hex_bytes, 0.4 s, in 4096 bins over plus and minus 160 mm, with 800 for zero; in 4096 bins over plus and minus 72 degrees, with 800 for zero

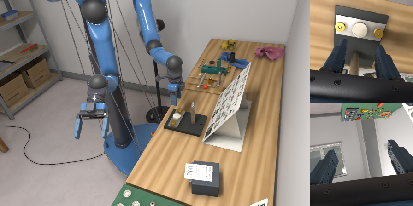R -297 610 619, -6 42 -90, 100 0 -7, 94. L 37 781 1015, 0 100 2, 41 -2 91, 52. Base. Camera 1717, -6 61 79, 100 10 0

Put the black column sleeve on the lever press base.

800800800800800800000713B6170580978476079B800800800
